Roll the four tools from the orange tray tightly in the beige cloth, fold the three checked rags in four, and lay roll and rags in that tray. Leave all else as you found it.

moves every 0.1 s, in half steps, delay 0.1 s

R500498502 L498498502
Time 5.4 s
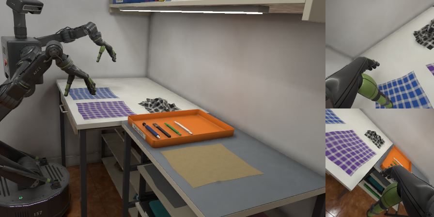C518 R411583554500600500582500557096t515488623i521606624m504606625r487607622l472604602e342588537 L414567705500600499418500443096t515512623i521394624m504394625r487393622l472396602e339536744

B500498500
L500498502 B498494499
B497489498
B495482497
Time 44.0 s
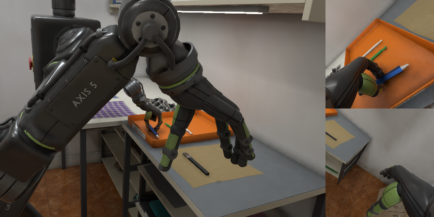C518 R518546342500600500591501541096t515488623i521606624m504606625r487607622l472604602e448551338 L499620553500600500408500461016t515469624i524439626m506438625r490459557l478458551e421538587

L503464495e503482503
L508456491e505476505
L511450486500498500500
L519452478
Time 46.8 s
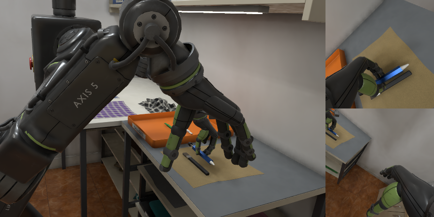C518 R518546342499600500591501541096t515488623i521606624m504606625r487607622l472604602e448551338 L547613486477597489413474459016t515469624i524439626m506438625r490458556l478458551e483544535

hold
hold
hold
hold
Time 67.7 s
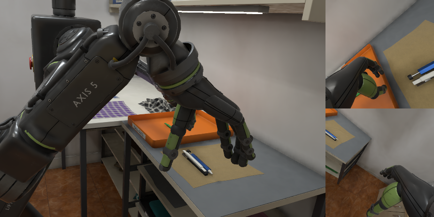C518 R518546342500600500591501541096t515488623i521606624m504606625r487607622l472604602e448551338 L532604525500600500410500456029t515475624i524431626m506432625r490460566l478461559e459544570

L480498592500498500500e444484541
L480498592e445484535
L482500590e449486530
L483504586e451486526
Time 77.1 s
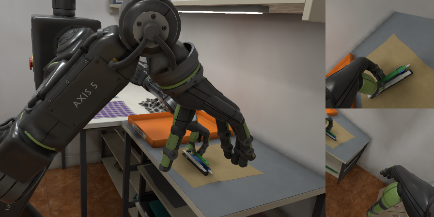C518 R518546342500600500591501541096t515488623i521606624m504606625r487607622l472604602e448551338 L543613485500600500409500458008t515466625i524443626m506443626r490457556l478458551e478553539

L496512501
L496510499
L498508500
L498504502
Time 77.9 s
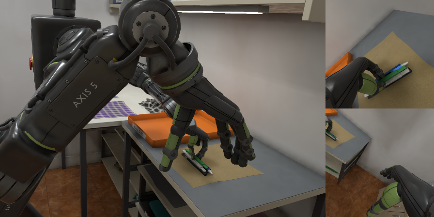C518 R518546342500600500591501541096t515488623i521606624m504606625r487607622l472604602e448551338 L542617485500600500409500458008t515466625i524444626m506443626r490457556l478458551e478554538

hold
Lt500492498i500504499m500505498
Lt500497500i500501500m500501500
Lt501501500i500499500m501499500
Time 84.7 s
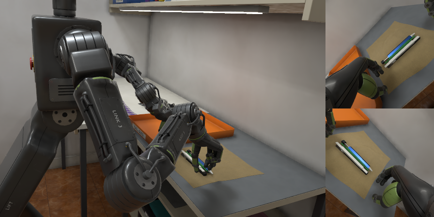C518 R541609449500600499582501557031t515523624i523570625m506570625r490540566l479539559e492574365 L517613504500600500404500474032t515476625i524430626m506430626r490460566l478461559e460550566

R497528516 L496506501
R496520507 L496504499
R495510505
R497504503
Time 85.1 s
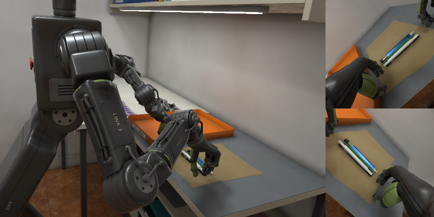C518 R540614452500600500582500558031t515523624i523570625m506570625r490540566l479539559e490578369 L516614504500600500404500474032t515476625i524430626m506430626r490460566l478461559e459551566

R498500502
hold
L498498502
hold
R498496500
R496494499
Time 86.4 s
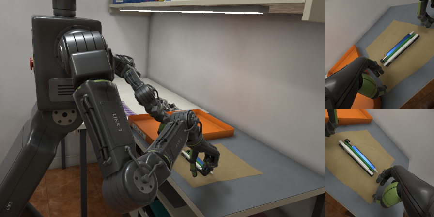C518 R540614452500600500582500558031t515523624i523570625m506570625r490540566l479539559e490578369 L516614504500600500404500474032t515476625i524430626m506430626r490460566l478461559e459551566

R494510501 L500510500
R494514501 L500514502
R494516501 L500518502
R494518501 L500518500
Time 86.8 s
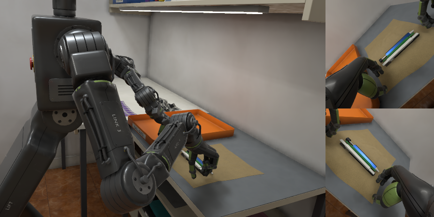C518 R539617452500600500582500558031t515523624i523570625m506570625r490540566l479539559e489579369 L516617504500600500404500474032t515476625i524430626m506430626r490460566l478461559e459553565

R494514501 L500514500
R496510501 L500510500
R498508502 L498508500
R498506500 L498508500
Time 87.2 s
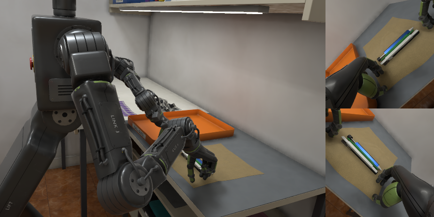C518 R539620452500600500582500558031t515523624i523570625m506570625r490540566l479539559e488579369 L517620504500600500404500474032t515476625i524430626m506430626r490460566l478461559e458554564

R496504499
L498502500
R498500502
hold
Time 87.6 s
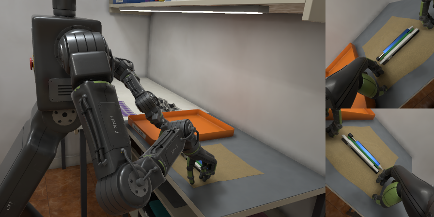C518 R539622452500600500582500558031t515523624i523570625m506570625r490540566l479539559e487580369 L517622504500600500404500473032t515476625i524430626m506430626r490460566l478461559e458555564

L498498502
hold
hold
hold
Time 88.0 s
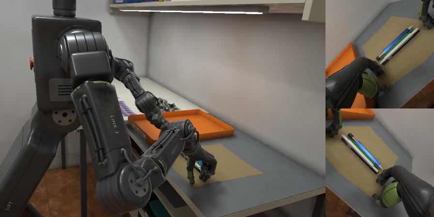C518 R539622452500600500582500558031t515523624i523570625m506570625r490540566l479539559e487580369 L517622504500600500404500474032t515476625i524430626m506430626r490460566l478461559e458555564

hold
hold
hold
hold
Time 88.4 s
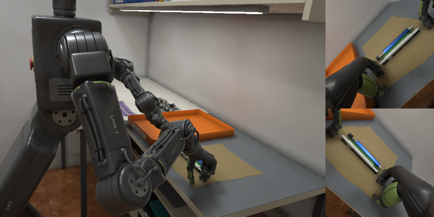C518 R539622452500600500582500558031t515523624i523570625m506570625r490540566l479539559e487580369 L517622504500600500404500474032t515476625i524430626m506430626r490460566l478461559e458555564

hold
hold
hold
hold
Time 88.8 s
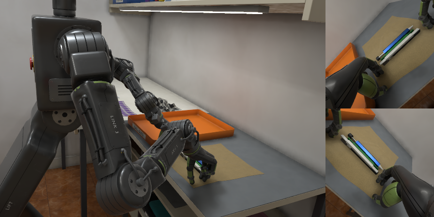C518 R539622452500600500582500558031t515523624i523570625m506570625r490540566l479539559e487580369 L517622504500600500404500474032t515476625i524430626m506430626r490460566l478461559e458555564

hold
L498500500
R498500500
R498502500 L498502500
hold
R498500502 Li499500500
hold
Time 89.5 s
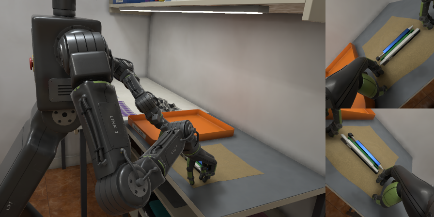C518 R539622452500600500582500558031t515523624i523570625m506570625r490540566l479539559e487580369 L517622504500600500404500473032t515477625i524430626m506430626r490460566l478461559e458555564

Lt500500499
L498504502
Lm500499499
Li500499500
L496502501m500499500
hold
R498500502 Lt500498500i500501500
Lt501494499i500504499m500503499r500499498l501500498
Lt501493499r500500497
Rt501500500 Ll501499497
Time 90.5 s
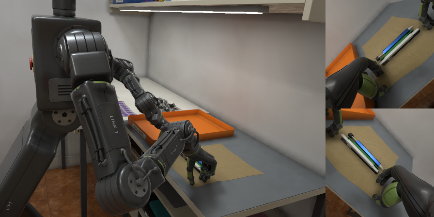C518 R539622453500600500582500558032t515523624i523570625m506570625r490540566l479539559e487580369 L517622504500600500404500474030t515475624i523430625m506430625r490460565l478461559e458556564

Lt500499500i500503500m500501500r500500497
Lt500502500i500502500r500500497l500500498
Rt501505500i500496500m500495500 Lt500496500i500505500m500503500r500499498l500500498
R500500502 L498502502t501486496i499510498m500507498r500499498
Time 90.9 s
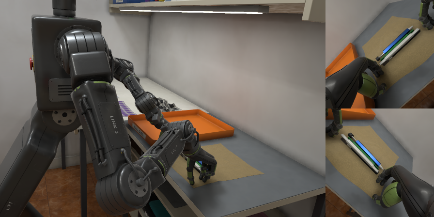C518 R539622453500600500582500558032t515523624i523570625m506570625r490540566l479539559e487580369 L517622504500600500404500473024t516471623i524432625m506432624r490460562l479460556e458556564

R502500502 L500502502t502477492i498515496m499511496r500499498l500499498
R503500505t501506500i500496500m500495500 L500502502t502479492i498515496m499511496r499500497l500499498
R503500505t501507499m500495500 L504500501t501487495i499509497r499499497l500499498e506492499
R505502503t501507499i500496500m500495500 L506498501t498514507i502496503m501496504r500501507l500502506
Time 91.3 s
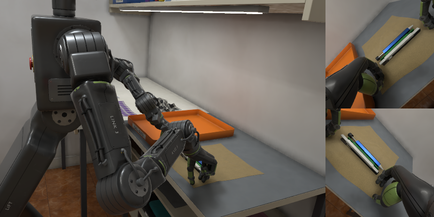C518 R539622453500600500582500558025t514524625i523565625m506563625r490540566l479539559e487580370 L517623504500600500404500474000t517452617i522444623m505444621r490459559l479459553e459555564

R505502503t501508499i500496500m500495500 L503498503t498513507i501497503m501496505r500501508
R505502503t500503499i500496500m500495500 L502498502t499510506i501498502m501498504
R505502503i500496500m500495500 L503498503t500500502i501500502m500502502
R503502503i500496500m500495500 L503500503t500497501i501502501m500504501
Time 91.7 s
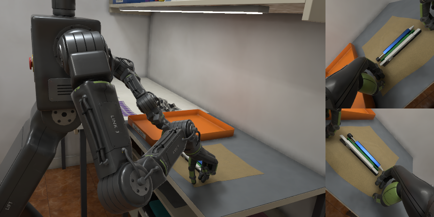C518 R540622454500600500582500558018t515526625i523561625m506558625r490540566l479539559e488580371 L518622504500600500404500474005t515462624i523443625m506441625r490460565l478461559e459554564

Ri500496500m500495500 Lt500495500i500504500m500505500
Rt500502500i500496500m500495500 Lt500493500i500506500m500506500
Ri500495500m500495500 Lt500491499i500505500m500506500
Ri500495500m500495500 Lt500491499i500505500m500505500
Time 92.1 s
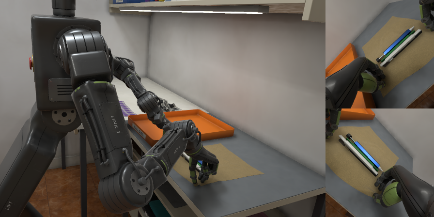C518 R541622454500600500582500558013t515527624i523557625m506552625r490540566l479539559e488580371 L519622504500600500404500474002t515463626i524446626m506446626r490460566l478461559e459554564

R498498500i500494500 L500498502500500500500t501490498i500505499m500504499
Ri500493499 Lt502483494i498507497m499506496r500500499l501500499
Ri500493498 Lt503472489i496513495m498513493r500500497l501500497
Rt501508499i499497499m500498499r500500499 L496498499t504466485i494515493m498516491
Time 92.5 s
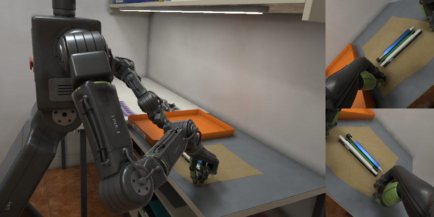C518 R541622454500600500582500558007t515526625i524550626m506547625r490540566l479539559e488580371 L519622504499600500404499474000t515457625i524451625m506450625r490460565l479461559e459554564

Rr500500497l500500498 Lm498515492r500500497
Rt502518495i498496498m499493496 Lr500500497l501499497
Rt502525491i497489495m499489493r500500497l501500497 Lm498514492
Rt502525490i497488494m499489493r500500497 Lr500500497
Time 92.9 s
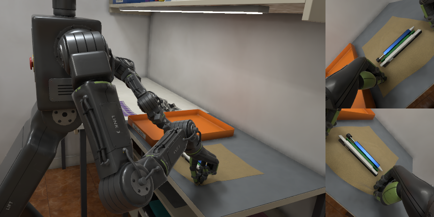C518 R541622454500600500582500558000t516535623i523548625m506545624r490540564l478539558e488580371 L519622504499600500404499474000t516452624i526453625m506453625r490460562l479461556e459554564

Rt502520492l501501498 Lt499504500i497497500m500497500r500499498l500499498
R498498502r500500497l501501498 Lt499506500i498497501m500495501r500499500l500500501
Rt502517492i495488494l500500498 Lr500499503l500500503
Rr500501497l500500498 Lt499503500r500500504l500501504
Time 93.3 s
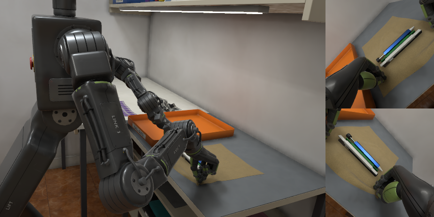C518 R541622454500600500582500558000t516543621i524547624m505539621r490540561l479540555e488580371 L519622504499600500404499474000t516452624i525449626m505452624r490459560l479460554e459554564

Rl500500498 Lt500491498i498508497m500504500
Rt502517492i494488495r500501498l500501498 Lt501481493i496513495m499509497r500500499l500500499
Rr500501498l500501498 Lt503472487i494517492m499513493r500500497l500500498
Rt502518492 Lt499502501i499501500m501497501
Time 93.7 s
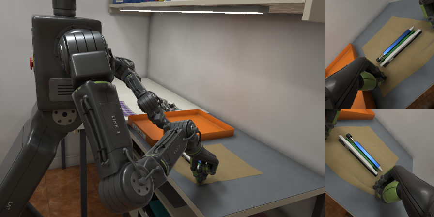C518 R541622454500600500582500558000t516543621i525546624m505539621r490541558l479540553e488580371 L519622504499600500404499474000t515452624i526451625m504454625r490459563l479461557e459554564

Rr500501499l500501499 Lt500509501i500497500m502493502r500500499
Rr499501499 Lt498510501i501499500r500500502l501500502
Lr500500504
Rr499501499 Lt497506500i500501500m500495502r500500503
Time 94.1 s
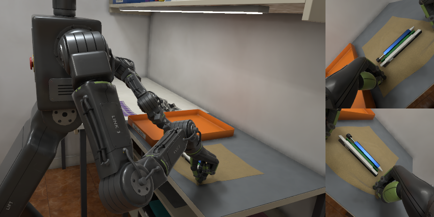C518 R541622454500600500582500558000t516544621i525546624m505539621r490542556l478542551e488580371 L519622504499600500404499474000t516448621i526449625m505456622r490460562l479461556e459554564

Lt497508501i501499500m500494503l500500501
Rr500501500 L498496502500500498500t496517503i502491503m500486504l500500501
L498492502t496528503i503481503m500474505r500500502l500500502
L496490501501500496500t497528503i501477502m500469506
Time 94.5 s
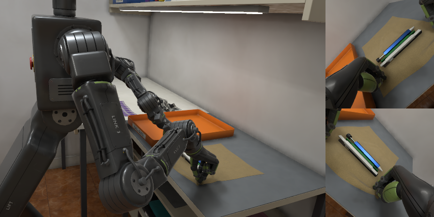C518 R541622454500600500582500558000t516544621i525546624m505539621r489543556l478542551e488580371 L519622504500600500404500474000t516450620i526448626m505456622r490460564l479461558e459554564

L496490501t498522501i499484500m500481501
L496494501501500496500t500510500i499489499
Li498497499m501498499
L496498501t501501501i498500499
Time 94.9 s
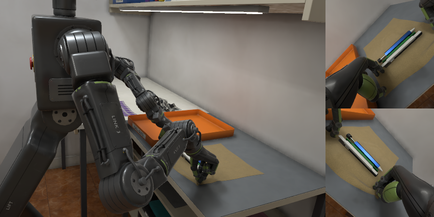C518 R541622454500600500582500558000t516544621i525546624m505539621r490543556l478542551e488580371 L518620504503600501404503474040t513480623i527425627m505427626r490460566l479461559e458554564

Lm501500500
L496498501t501499501i499501499
hold
L496498501500500498500t501499500i499500499
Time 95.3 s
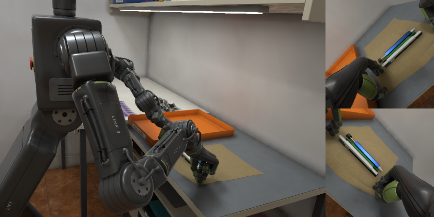C518 R541622454500600500582500558000t516544621i525546624m505539621r490543556l478542551e488580371 L518620505503600500404503474039t514480624i525426626m506426626r490460566l479461559e458554565

Li499500499m500500499
hold
L496498499
hold
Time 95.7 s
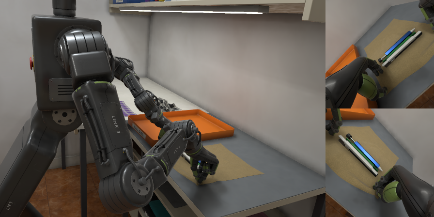C518 R541622454500600500582500558000t516544621i525546624m505539621r490543556l478542551e488580371 L518620505503600501404503474039t514480624i524427625m506426625r490460566l479461559e458554565

hold
L498498502
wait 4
L498500500
L498502500
L498504500
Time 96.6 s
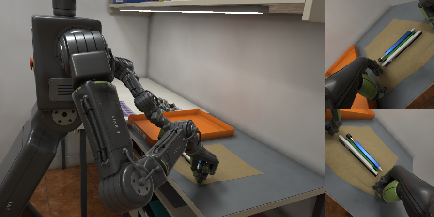C518 R541622454500600500582500558000t516544621i525546624m505539621r490543556l478542551e488580371 L518620505503600501404503474039t514480624i524426625m506426625r490460566l479461559e458554565

L498506502
L498506502
L498506500
L498504500
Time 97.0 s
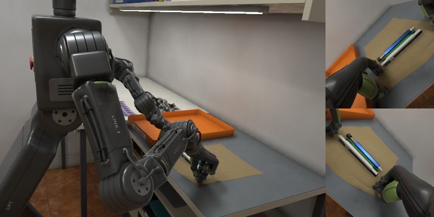C518 R541622454500600500582500558000t516544621i525546624m505539621r490543556l478542551e488580371 L518622505503600501404503474039t514480624i524426625m506426625r490460566l479461559e458555564

hold
L498504502
Lt502500501
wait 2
Lt501495500i500504500m500504500
hold
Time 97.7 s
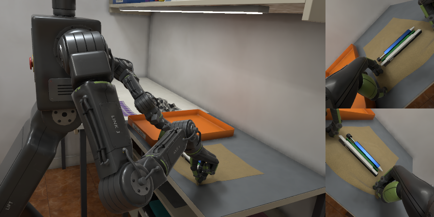C518 R540622454500600500582500558000t516544621i525546624m505539621r490543556l478542551e488580371 L518622505503600500404503474039t514480624i524427625m506426625r490460566l479461559e458555564

Li500504500m500504500
Lt501495500i500504500m500504500
Lt501495500i500504500m500504500
Lt501499500i500504500m500504500
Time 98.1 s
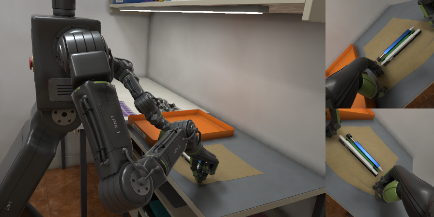C518 R540622454500600500582500558000t516544621i525546624m505539621r490543556l478542551e488580371 L518622504503600500403503474031t514479625i524433625m506433625r490460566l479461559e458555564

Li500504500m500504500
Li500504500m500504500
Li500504500m500504500
Li500504500m500504500
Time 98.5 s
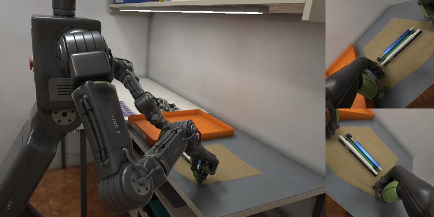C518 R541622454500600500582500558000t516544621i525546624m505539621r490543556l478542551e488580371 L518622505503600500404503474027t514479624i524437625m506437625r490460566l479461559e458555564

Li500504500m500504500
Li500504500m500504500
Li500504500m500504500
Li500504500m500504500
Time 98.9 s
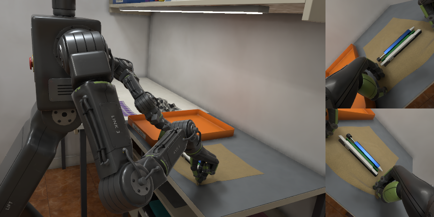C518 R541622454500600500582500558000t516544621i525546624m505539621r490543556l478542551e488580371 L518622505503600500404503474023t514479624i524442625m506442625r490460566l479461559e458555564

Li500505500m500504500
Li500505500m500505500
Li500505500m500505500
Li500505500m500505500
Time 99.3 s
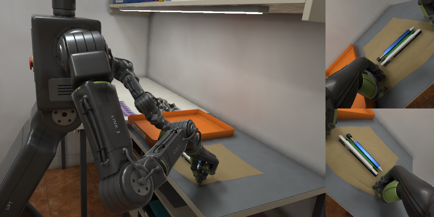C518 R541622454500600500582500558000t516544621i525546624m505539621r490543556l478542551e488580371 L518622505503600500404503474017t514479624i524448625m506448625r490460566l479461559e458555564

Li500505499m500505500
Lt501495500i499503500m500501500
Lt502484497i498505498m500504497r500500499l500500499
Lt503473493i497509496m499508494r500500497l500500497
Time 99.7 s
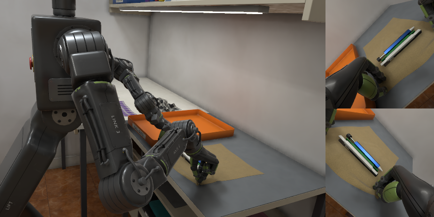C518 R540622454500600500582500558000t516544621i525546624m505539621r490543556l478542551e488580371 L518622504503600500404503474013t514479625i524451625m506451625r490460566l479461559e458555564

Lt504466489i496512494m499512493
Lt503475491i497508496m499510495r500500497
Lr499500497l501499498
Lt504478492m499509496l501499498
